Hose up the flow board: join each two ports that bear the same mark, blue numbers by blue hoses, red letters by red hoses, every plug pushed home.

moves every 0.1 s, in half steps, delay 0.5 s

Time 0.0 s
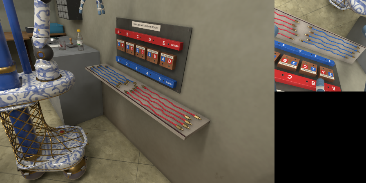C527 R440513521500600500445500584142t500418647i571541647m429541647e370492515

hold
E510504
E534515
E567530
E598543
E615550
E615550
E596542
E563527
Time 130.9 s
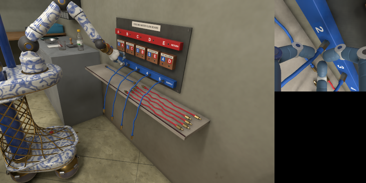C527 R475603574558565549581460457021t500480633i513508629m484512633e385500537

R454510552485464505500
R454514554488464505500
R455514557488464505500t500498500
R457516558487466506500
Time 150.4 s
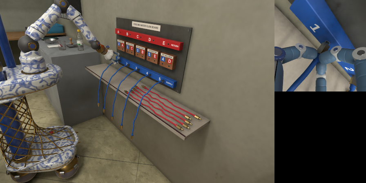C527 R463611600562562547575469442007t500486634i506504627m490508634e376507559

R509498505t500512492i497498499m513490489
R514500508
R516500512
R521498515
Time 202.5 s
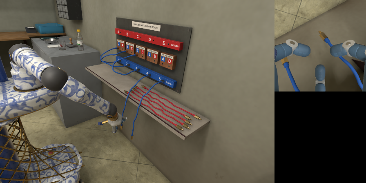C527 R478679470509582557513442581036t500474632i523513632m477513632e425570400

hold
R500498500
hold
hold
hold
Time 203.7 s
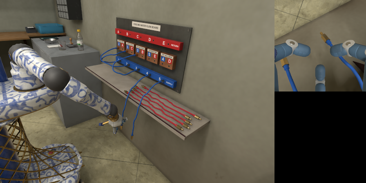C527 R478682472507583556513444582036t500474632i523513632m477513632e427572402

R509532540499496502500
R507522532
R504514525
R501506514
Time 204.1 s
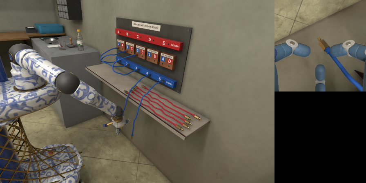C527 R481691480501584554511446583036t500474632i523513632m477513632e432579411

hold
hold
R498500499t500503500i498499500m502499500
R497502498499502502500t500505500i496498500m504498500
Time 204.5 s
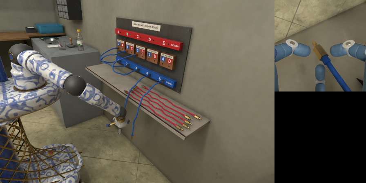C527 R482698489498584554510447584036t500474632i523513632m477513632e435587423

hold
Rt500504500i496498500m504498500
Ri496497500m504498500
Rt500503500i496497500m504498500
Rt500503500i496497500m504498500
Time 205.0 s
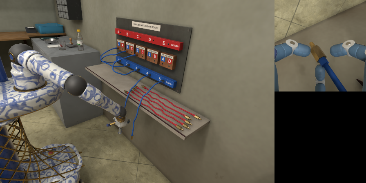C527 R482698490498585553510447584034t500475632i522513632m478513632e436587423

Rt500503500i496498500m504498500
Rt500504500i496498500m504497500
Rt500504500i499500500m499500500
Rt500504497i493496495m506496495
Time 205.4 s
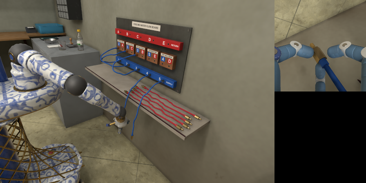C527 R482698489498585553511447584024t500480632i517510633m483510632e436587423

R498490496499498497500t500508493i486492488m513493489
R493476489499498495500t500511491i481489484m519490485
R489454480497494489500i483490486m517492487
R487430471496490484500i484491487m517493488
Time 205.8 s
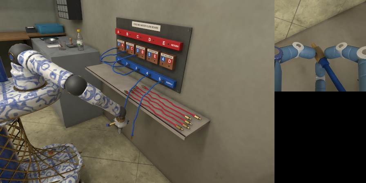C527 R482698489498585553511447584017t500483633i514508633m486508633e436587423

R487414467493488480500
R491404469493488477500t500509494
R500400472492486474500
R509398477491484472500
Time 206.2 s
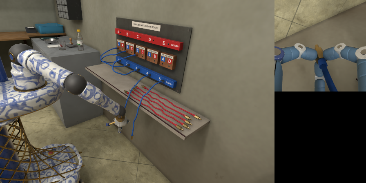C527 R481695488500585552508448585011t500486630i512506631m488506630e436580419

R511398481491482472500
R513398482491482472500
R515402486491484472500
R518408490492484470500
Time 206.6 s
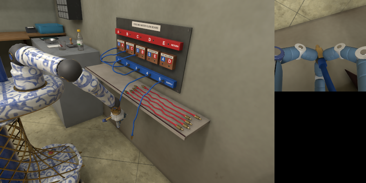C527 R479678482509587549494452587011t500486630i512506631m488506630e435562413

R522418494492482470500
R526426499491482472500
R527434505489484471500
R530442508491484469500
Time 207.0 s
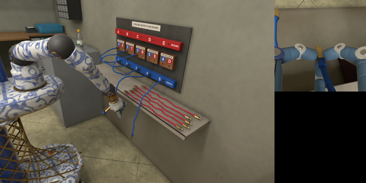C527 R482653476525586544471463588011t500486630i512506631m488506630e428533413

R532446512491484469500
R532450512492484470500m517494488
R533452515492484470500
R535454516491484469500
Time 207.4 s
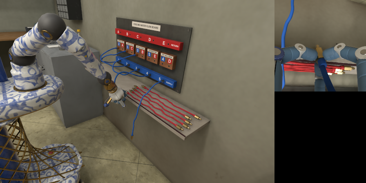C527 R487637475537582543455476586011t500486630i512506631m488506630e424522416

R536456517492484467500
R536456517492484467500
R536456514491484469500
R536456514491484469500
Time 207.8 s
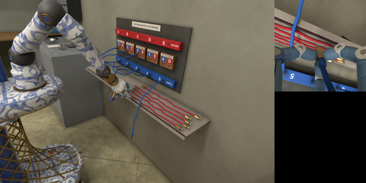C527 R495624478552574543439496579011t500486630i512506631m488506630e421510428

R535456516491484469500
R535456516491484469500i483491487m518495489
R535458516491484469500e504504505
R536458517491484469500
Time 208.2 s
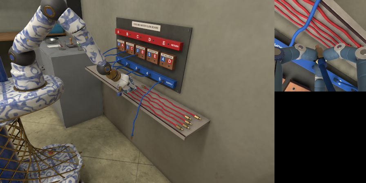C527 R503614481563563546431517571011t500486630i512506631m488506630e421506436

R538460518491484469500
R538462522492484470500
R540464523492484470500
R541464524491484469500
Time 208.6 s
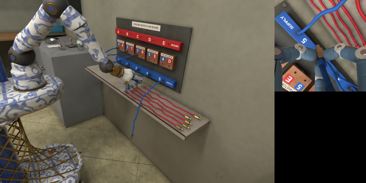C527 R510605484570552549430536561011t500486630i512506631m488506630e421506438

R542466527491484469500
R544468531491484469500
R543470533492484470500
R543474533494484471500
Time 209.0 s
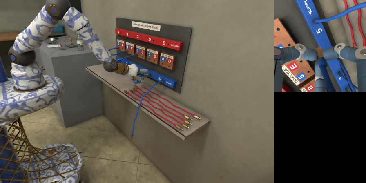C527 R519596489574539555433556549011t500486631i512506631m488507631e423508440

R537480529494488475500
R526488520496492484500e515524502
R513492510498496492500e508514498
R505496503e503504499
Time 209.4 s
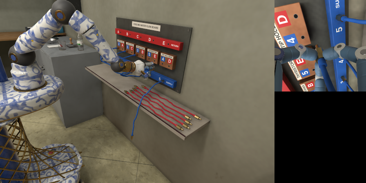C527 R529587496574524563445576535011t500486631i512506631m488507631e429514442

hold
hold
R500500500
R508500507498500503500t500515488i476487476m525490478
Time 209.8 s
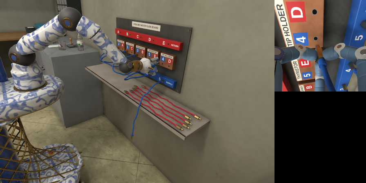C527 R536583501571516569455585527011t500486631i512506631m488507631e432519443

R514500511496500507500t500519484i472485469m529488471
R518502513496500507500t500520484i472485468m529488470
R518500513497500505500
R514500511
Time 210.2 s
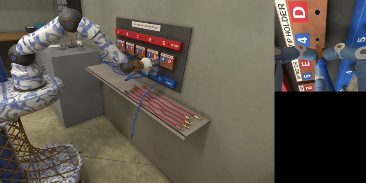C527 R537583502571515569455585527011t500486631i512506631m488507631e432519443

R511500509
R509498508500500500500
R508500507
R506502506
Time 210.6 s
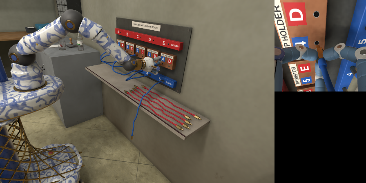C527 R540584504570520569452584525011t500487631i512507631m488507631e434521446

hold
hold
R508500507
R513500513
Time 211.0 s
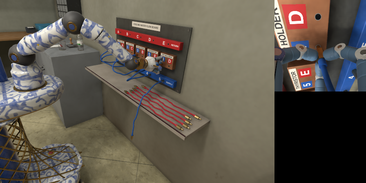C527 R542583506570520569451584524011t500487631i512507631m488507631e434522447

R517502515
R517500515
R521502519
R523502520t500519483i472483469m528483470
hold
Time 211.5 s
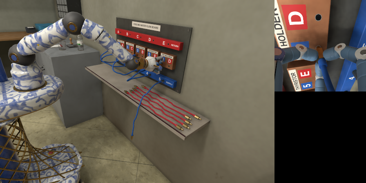C527 R543583506570520569452584524011t500488631i512507631m488507631e435523447

hold
R510502511
R504502505t500518486
R499502502
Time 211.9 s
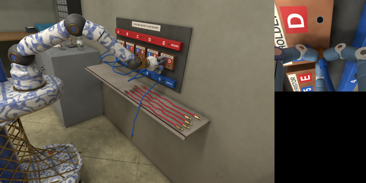C527 R545583508570521569451584524011t500488629i512508631m488509631e436525449

R496500500
R496500500
hold
hold
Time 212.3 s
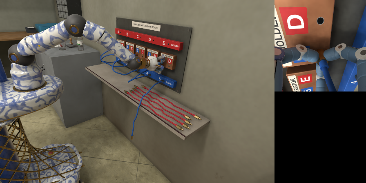C527 R545583508570520569451584524011t500488628i512508631m488509631e436525448

Rt500514489i478487479m522487479
R496500500t500504497i492495495m508495495
Rt500499500i500500501m500500501
R495498497i501501500m499501500
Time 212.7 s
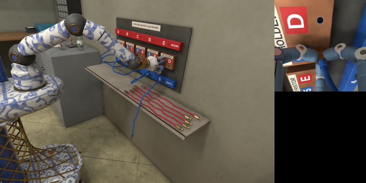C527 R545583508570520569452584524011t500488629i512507631m488508632e436524448

R486486492t500498499i501502499m499502499
R476476481499498502500t500497500i501501499m498501499
R456470465497496510500t500493501i503502498m494503500
R438474452495494520500t500490502i506503498m491504501e453436473
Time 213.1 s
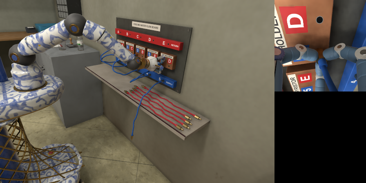C527 R544584508570520569452584525012t500487630i513507632m488507632e435524448

R422480443494494529500t500491502i507504498e444432474
R417488437494498534500i505503500e437432484
R417500440494508534500t500498501i502501501e438436496
R423510445493518531500t500499501i500500501e438442503
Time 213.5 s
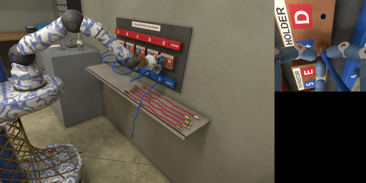C527 R541581504569522569450583523019t500484630i517510634m486509632e433520447

R430518454494524526500m499500500
R437522458495528525500
R440524460495530525500
R441526463495530525500
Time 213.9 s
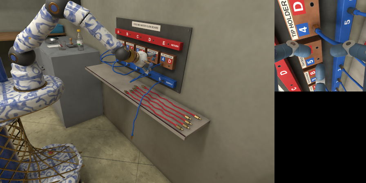C527 R521578490562540567432570520035t500475632i523513632m478513633e418502442

R444530465496530523500
R448538467497532521500
R450548471497534521500
R454558475498532520500
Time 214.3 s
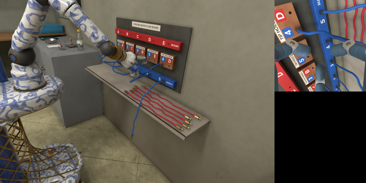C527 R507582480565555553425558533036t500474633i523513632m478513633e406492444

R463572480499532518500
R470586484500534516500
R480596491500534512500
R490602497502532508500
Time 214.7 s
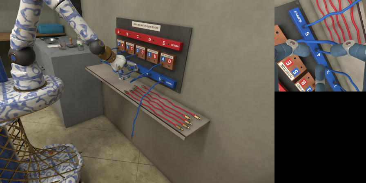C527 R496591472566566535427547549036t500474633i523513632m477513633e399488448

R497606498501532505500
R497608498500532504500
R495608501501530505500
R496608502501530505500e560584559
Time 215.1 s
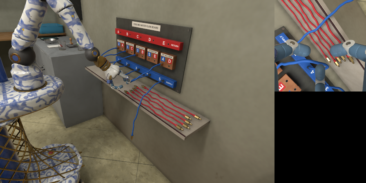C527 R489606469565573521435539565036t500474633i523513632m477513633e403490453

R497606501501532505500
R496608502502530504500
R496608502502530504500
R496606502504530505500
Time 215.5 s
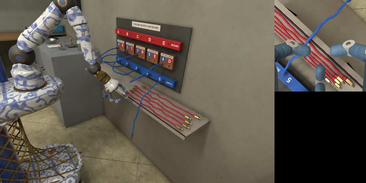C527 R487630468564576507450535579036t500474633i523513632m477513633e418503468

R496602502503528506500e522592534
R497592501501526505500e514586531
R497570501501520503500e507566523
R497546501502514501500e504542514
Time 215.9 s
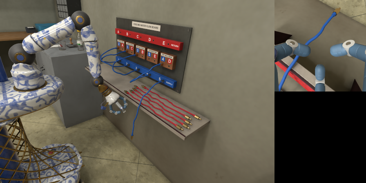C527 R486657467560579492470532590036t500474633i523513632m477513633e432528483

R499522502e500520507
Re499506506
hold
hold
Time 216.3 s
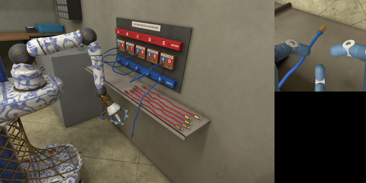C527 R485677467555582482487530595036t500474633i523513632m477513633e436546490

R509514496498498503500
R523532493497496505500
R537550489496492507500
R545560487495490509500
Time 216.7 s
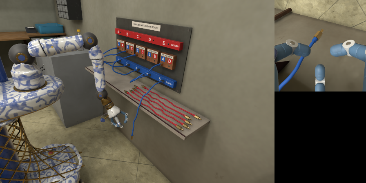C527 R485680467554582481490529595036t500474633i523513632m477513633e436549491

R549560487495490509500
R548552486496492507500
R539536488498496503500
R528520491
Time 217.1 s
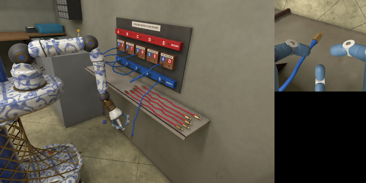C527 R490687466552583481486530594036t500474633i523513632m477513633e437556490

R515508495500500500500
hold
hold
hold
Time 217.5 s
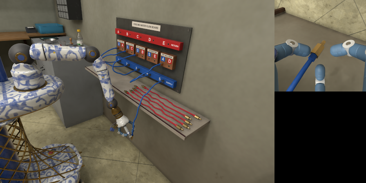C527 R500698463549585481479532592036t500474633i523513632m477513633e438570487

R500500500t500505500i496498500m505498500
R501500498502502501500
Ri496498500m505498500
R500500500t500503500i496497500m504497500
Rt500503500i496497500m504497500
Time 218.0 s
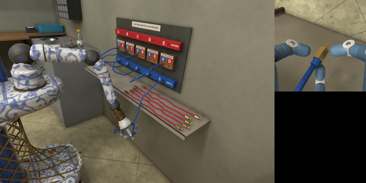C527 R502699462549585481479532592036t500474633i523513632m477513633e438572486

Rt500503500i496497500m504497500
Rt500504500i496498500m505497500
Rt500504500i496498500m505497500
Rt500499500i495498500m501500500
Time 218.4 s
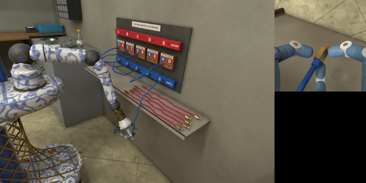C527 R502699462548586481480532593027t500479633i519511632m482511633e439572486

Rt500504496i493496495m507496494
R498498499t500509493i487493489m514492488
R491486504503502499500t500514490i484490485m519489483
R481468509509506501500t500513492i486491488m518490485
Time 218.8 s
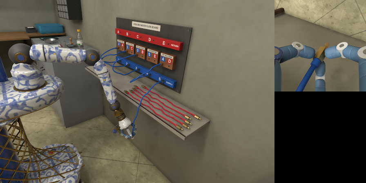C527 R502700462548586481480532593017t500483633i514508633m487508634e439572486

R467446513514510504500i487492490
R455428517519512504500
R450418526523514504500e505388447
R451414532525516505500
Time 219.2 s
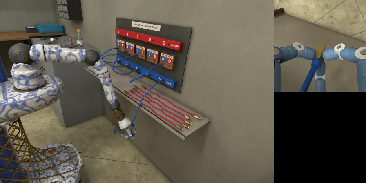C527 R501699462548586481480531593012t500484631i511506630m488506632e439572486

R456410539526516506500
R459410546528518507500
R459412546531518507500
R461412547531518507500
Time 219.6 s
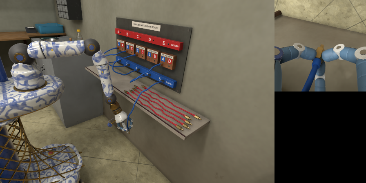C527 R492684467545589489488518598011t500485631i510506630m488506632e441550478

R461412547528518507500
R464414546528518507500
R472418544531518507500
R481424540533520508500i488492491m517489485
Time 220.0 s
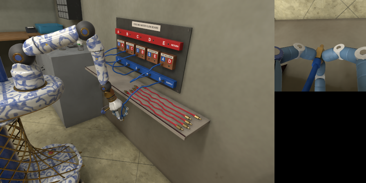C527 R484667476542591500500500600011t500485631i510506630m488506632e438533471

R493432535533520508500
R502440532534520506500
R512446528534520506500
R515450525534518506500
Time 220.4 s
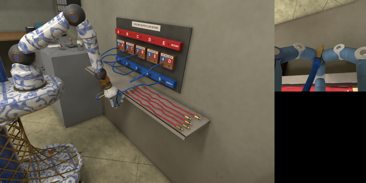C527 R475646487539591516516476596011t500485631i510506630m488506632e428512459

R518454525534518506500
R525458521534520506500
R527460521534520506500
R527460521532520505500
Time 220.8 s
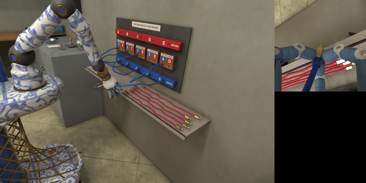C527 R475632495538587532531456584011t500485631i510506630m488506632e423506446

R528460519532520505500i489492492
R528462519532520505500
R527462521534520506500
R525462521532520505500e503550439
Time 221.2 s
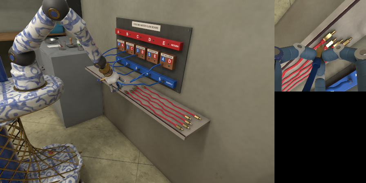C527 R479622500540579546545439565011t500485631i510506630m488506632e422509432

R526464520532518505500e505554445
R527464521532518505500
R526462522532520505500
R526462522532520505500
